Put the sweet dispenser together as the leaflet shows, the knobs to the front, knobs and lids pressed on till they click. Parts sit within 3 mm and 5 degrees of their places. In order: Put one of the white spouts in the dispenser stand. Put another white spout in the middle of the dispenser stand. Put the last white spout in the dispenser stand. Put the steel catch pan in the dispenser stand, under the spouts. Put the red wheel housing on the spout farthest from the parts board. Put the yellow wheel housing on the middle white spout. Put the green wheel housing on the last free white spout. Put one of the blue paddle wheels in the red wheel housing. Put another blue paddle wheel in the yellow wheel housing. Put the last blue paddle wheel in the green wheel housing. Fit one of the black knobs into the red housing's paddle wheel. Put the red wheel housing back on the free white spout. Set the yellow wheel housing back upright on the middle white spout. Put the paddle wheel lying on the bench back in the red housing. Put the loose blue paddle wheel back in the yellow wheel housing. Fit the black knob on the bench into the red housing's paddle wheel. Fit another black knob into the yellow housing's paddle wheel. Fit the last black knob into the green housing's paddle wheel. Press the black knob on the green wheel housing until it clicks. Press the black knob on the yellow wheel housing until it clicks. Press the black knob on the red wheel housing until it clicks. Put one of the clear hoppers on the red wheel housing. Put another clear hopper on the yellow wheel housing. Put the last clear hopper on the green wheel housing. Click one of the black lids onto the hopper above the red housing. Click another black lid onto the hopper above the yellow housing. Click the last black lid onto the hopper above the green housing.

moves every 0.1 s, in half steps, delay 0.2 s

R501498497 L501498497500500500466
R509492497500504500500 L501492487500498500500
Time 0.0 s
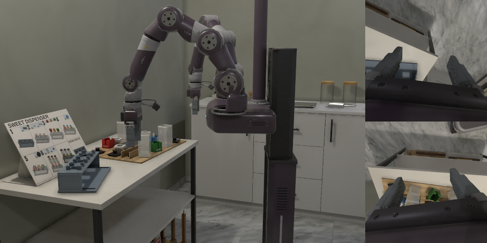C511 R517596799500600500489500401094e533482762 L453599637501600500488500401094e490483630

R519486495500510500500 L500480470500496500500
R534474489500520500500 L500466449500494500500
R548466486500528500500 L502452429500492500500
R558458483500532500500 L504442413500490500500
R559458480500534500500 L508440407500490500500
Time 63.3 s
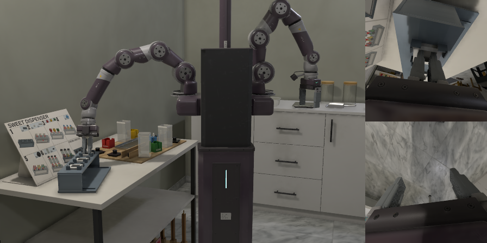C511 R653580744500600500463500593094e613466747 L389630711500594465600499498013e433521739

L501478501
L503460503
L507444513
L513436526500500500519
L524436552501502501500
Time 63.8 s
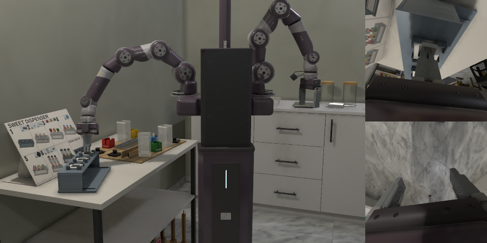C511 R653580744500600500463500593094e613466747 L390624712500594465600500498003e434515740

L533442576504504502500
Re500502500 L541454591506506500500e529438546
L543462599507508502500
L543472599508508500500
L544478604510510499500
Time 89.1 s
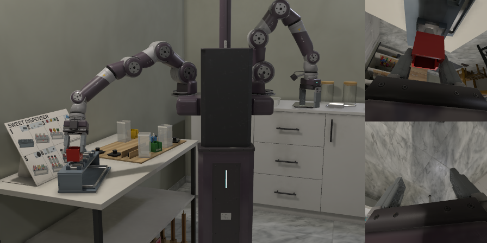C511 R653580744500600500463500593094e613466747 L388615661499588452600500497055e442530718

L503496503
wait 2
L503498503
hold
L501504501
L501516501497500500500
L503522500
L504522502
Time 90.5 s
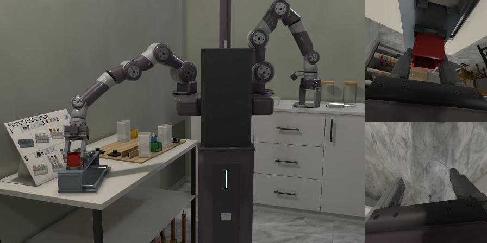C511 R653580744500600500463500593094e613466747 L388621661499587451600500498055e441535718

hold
hold
L503498503500500500510
L501494501
L501478501
L501460501
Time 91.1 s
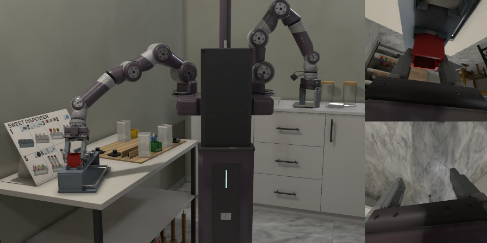C511 R653580744500600500463500593094e613466747 L388621661499587451600500498065e441534718

L501446501
L503442506
L502436526500502500500
L500438541500506500500
L500458533
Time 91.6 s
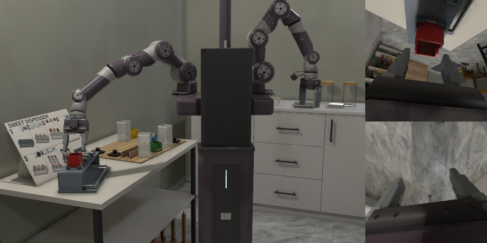C511 R653580744500600500463500593094e613466747 L388610662498587451600500497065e443524720

hold
hold
L501500501
hold
L501496510500502500503
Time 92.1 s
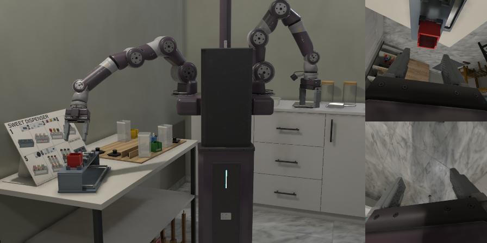C511 R653580744500600500463500593094e613466747 L388603667497587451600500495065e444519722

L498494548500508500500
L498496589500514500500
L500498612499518499500
L500500615500520500500
L500502615500522500500
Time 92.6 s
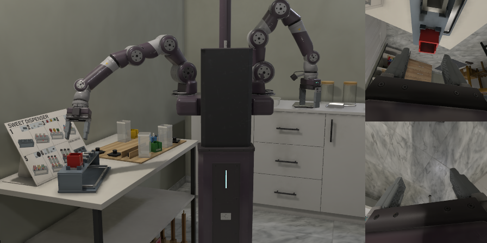C511 R653580744500600500463500593094e613466747 L388603679494587451599500488068e446515731

L497504612501522499500
L497504612501524499500
L497504615501526499500
L499502616501528499500
L499502616501528499500
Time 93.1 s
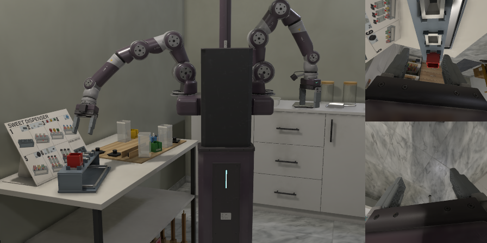C511 R653580744500600500463500593094e613466747 L387604708484587453595500467068e451510745

L499504616503530500500
L499504616503532500500
L500504615501532499500e517500544
Re503500500 L500502615501532499500e515504543
L501502616501532499500
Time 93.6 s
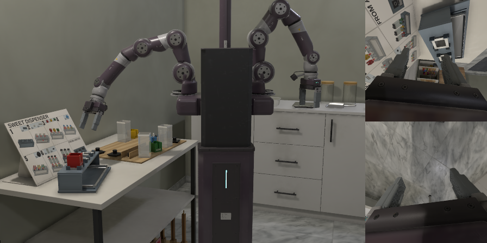C511 R653580744500600500463500593094e613467747 L386604738472587459582499443068e455509757

L504502616501532501500
L510506616503534500500
L510504614501534499500
L513502617501536499500
L514504615501534499500
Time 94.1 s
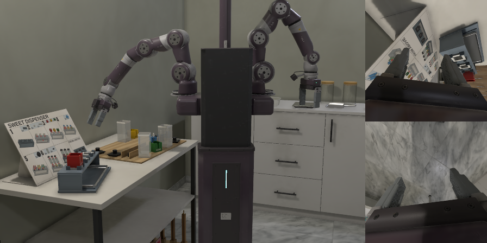C511 R653580745500600500463500593094e613466747 L387605768462587469562499422068e458510768

L517504615503534500500
L518502614503534500500
L521502614501534499500
L524504614501534499500
L527504611501534501500
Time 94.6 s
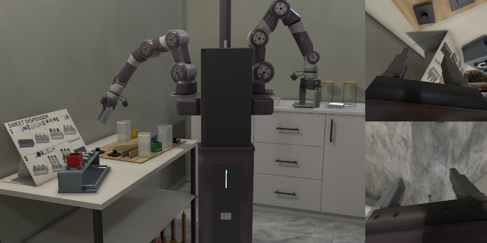C511 R653580745500600500463500593094e613466747 L391606798455587482536499407068e461511779

L528502613501532501500
L533502612501532499500
L533502612501532499500
L533502609503530500500
L536502609503530500500
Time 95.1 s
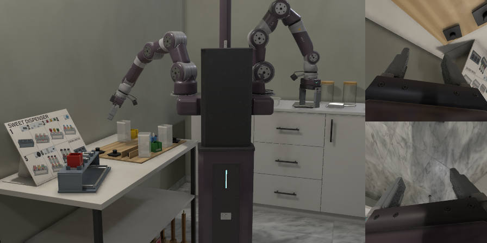C511 R653580745500600500463500593094e613466747 L399608827452588496507499400068e464514791

L536502609501528499500
L537502610501528499500
L537504610501526499500
L538502609503524500500
L537504608503524500500
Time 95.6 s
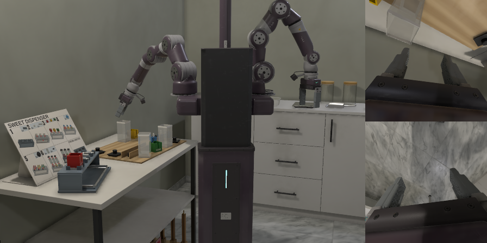C511 R653580745500600500463500593094e613466747 L408609855453588508482499402068e467520804

L537508605503522500500
L535528599503520500500
L529550585503516500500
L519576556501512501500
L510588532501508501500
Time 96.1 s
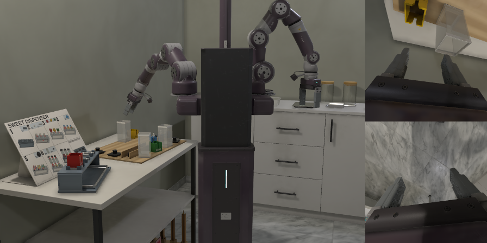C511 R653580745500600500463500593094e613466747 L417613882455588517464499407068e470535817

L502578511e498568510
Re501500501 L501558501503502500500e498546504
L501530499
L500506500
hold
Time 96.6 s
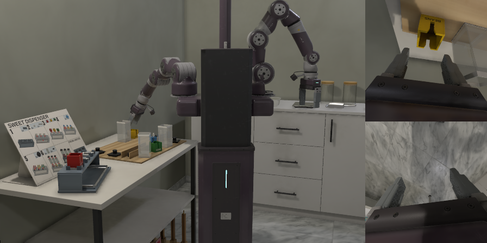C511 R653580745500600500463500593094e613466747 L419632888456588519460499408068e470552820

hold
hold
hold
L499498496
hold
hold
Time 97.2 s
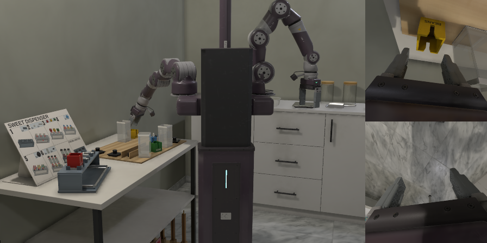C511 R653580745500600500463500593094e613466747 L419633888456588519460500408068e470552820

hold
L502514496
L504532493
L503540494500498500500
L501536499
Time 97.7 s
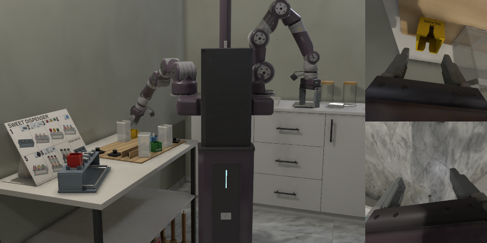C511 R653580745500600500463500593094e613466747 L419635887456588519460500408068e470555819

L501528499e500528497
Re503498500 L501518499e500512503
hold
L501500499
hold
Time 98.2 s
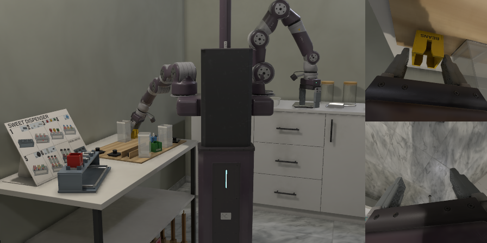C511 R653580745500600500463500593094e614466747 L419643887456588519461500408068e470561820

hold
L499498499500500500475
hold
hold
hold
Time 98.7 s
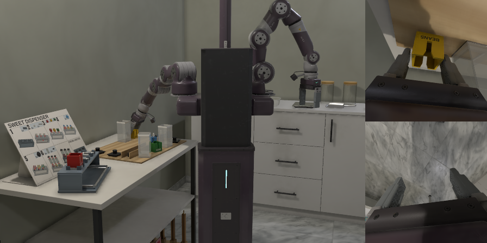C511 R653580745500600500463500593094e614466747 L419643887456588519461500408052e470562820

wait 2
L500480497
L500458497
L500426500
L500406497
L500390497
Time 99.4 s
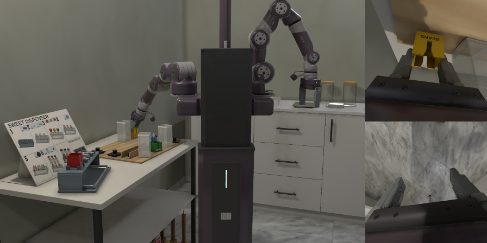C511 R653580745500600500463501593094e614466747 L419638887456588519460500408051e470552820

L499386490
L492390474499496499500
L485404454
L476428430499494501500
L467450408499494501500
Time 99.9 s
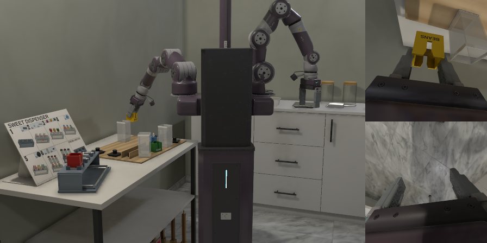C511 R653580745500600500463501593094e614466747 L418611884456588519461500408051e470525817

L463474395499492499500
L461488394499492499500
L462494391499492499500
L462494391499492501500
L463492390499492501500
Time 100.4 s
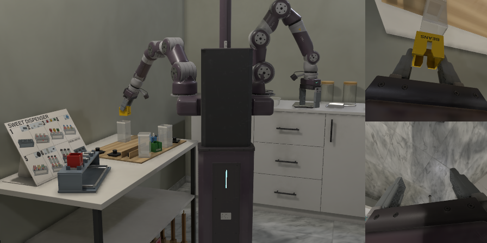C511 R653580745500600500463500593094e614466747 L410602860455588517466500406051e466509802

L466492390497492500500
L467494388499490499500
L470494389500490500500
L474494387499490501500
L479494389499492501500
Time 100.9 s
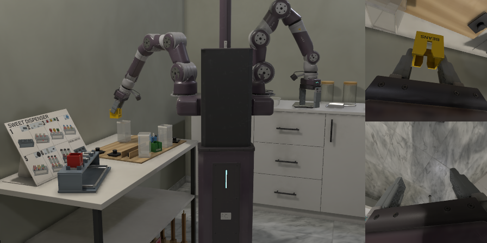C511 R653580745500600500463500593094e614466747 L400601831454588513473501404051e463501787

L482494386499490501500
L486494385499490499500
L491494385499490499500
L494494385499490501500
L497494385499490501500
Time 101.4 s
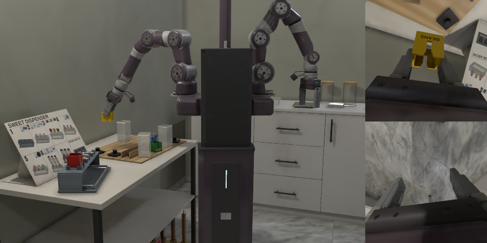C511 R653580745500600500463500593094e614466747 L396600802453588510480501402051e463496772

L501494387497492500500
L506494386497492500500
L508494386497490500500
L511494386500490500500
L511494386500492500500
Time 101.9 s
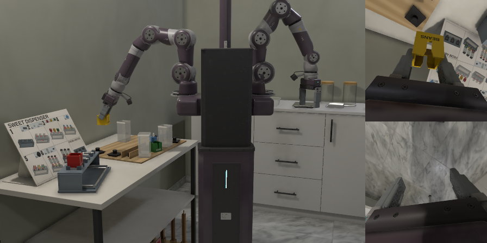C511 R653580745500600500463500593094e614466747 L396599772452588506487500401051e465493758

L513494387497492500500
L513494387497492500500
L513494387497494500500
L513500387497494500500e495494445
L512514396497494500500e495512447
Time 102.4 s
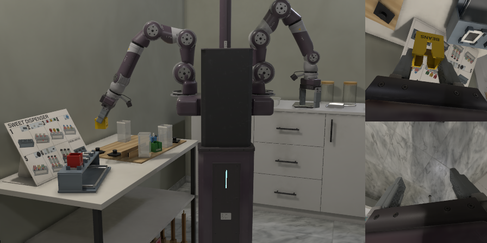C511 R653580744500600500463500593094e614466747 L400598743452588504494501400051e464488744

L510528408e492524450
Re497500500 L506540442499496501500e493538469
Re500498500 L502542476e496542487
Re503496500 L502526496e499528499
L501508501e500508500
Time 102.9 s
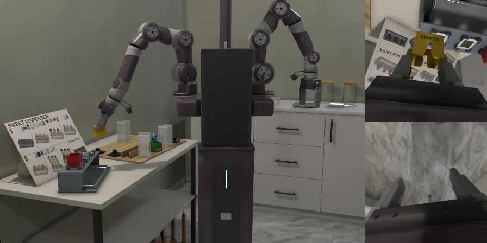C511 R653580744500600500463500593094e613466747 L402605721452588502497501400051e462495734

Le500500500
hold
hold
hold
L500498503
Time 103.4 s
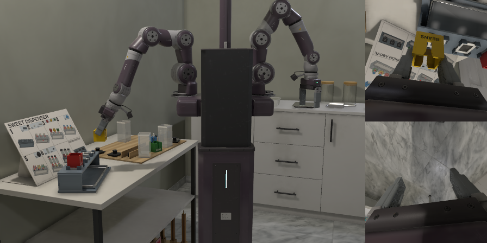C511 R653580744500600500463500593094e614466747 L402607721452587501498500400051e462496734

hold
L501500504
hold
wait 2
B496501500
B486505500
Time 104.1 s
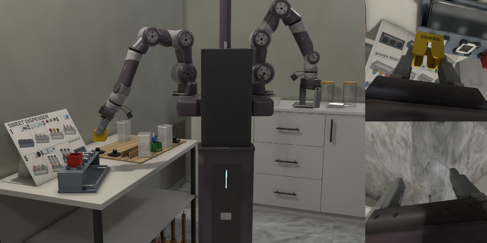C511 R653580744500600500463500593094e614466747 L402607721452588501498500400051e462496734

L499498499 B472511500
B458516500
B449519500
L497504491501500499500 B447520500
L500500500 B450519500
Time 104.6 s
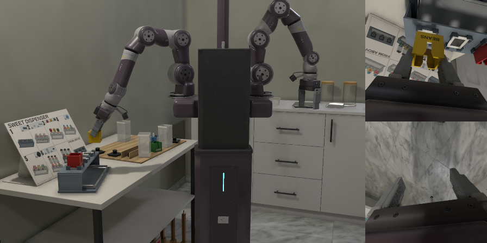C511 R647580728500600500463500593094e607466731 L396607706452587501498500400051e456496718

B459516500
B472510500
B486505500
hold
hold
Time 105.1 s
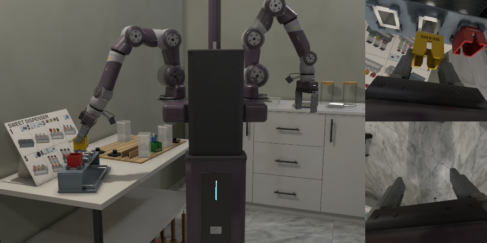C511 R639580709501600500463500593094e600466713 L388607686452588502498500400051e448496700

hold
hold
hold
hold
hold
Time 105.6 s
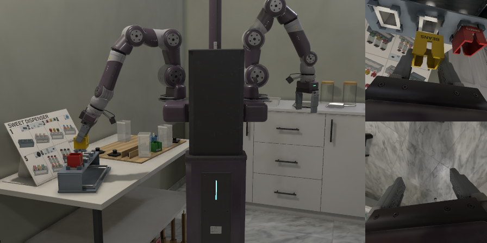C511 R639580710500600500463500593094e600466712 L388607687452588501498500400051e448496700

hold
L501512504
L501528504
L501534504
L500530506
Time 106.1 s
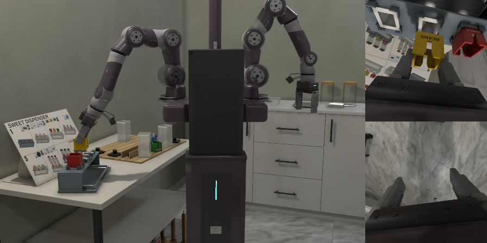C511 R639580710500600500463500593094e600466713 L388610688452588501498500400051e447499700

L501518504
hold
L501498501
hold
L500500503
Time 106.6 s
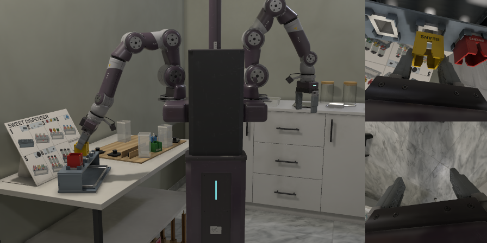C511 R639580710500600500463500593094e600466713 L388614688452588501498500400051e447503700

L497508503
L496518501499500501500
L497520500
L500518500
L501514501
L501512501
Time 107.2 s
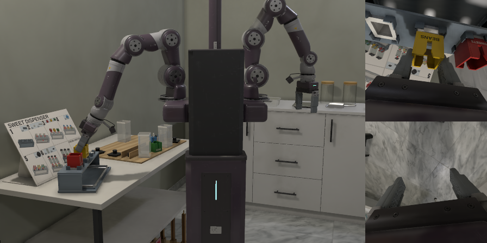C511 R639580710500600500463500593094e600466713 L387618688451587501498500400051e447507700

L500506503
hold
hold
L501502501
L501502501500500500514
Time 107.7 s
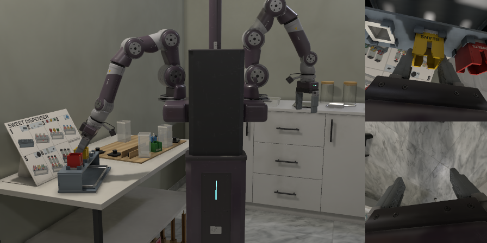C511 R639580710500600500463500593094e600466713 L387620688451587501498500400051e447509700

L501500501
L500496503
L500478503
L500460503
L496448504
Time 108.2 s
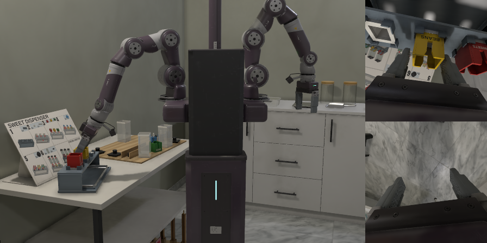C511 R639580710500600500463500593094e600466713 L387619688451587501498500400065e447507700

L492446512
L486440538499502499500
L483436564497506497503
L494444588497508494500
L510456602499512493500
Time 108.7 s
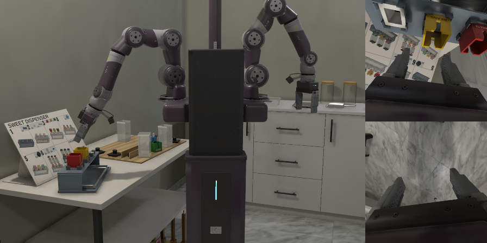C511 R639580710500600500463500593094e600466713 L385604695452588500496498400066e448494705

L527468609497514491500
L537476610497516491500
L543484608498516489500
L548490608498518489500
L553496607496518487500
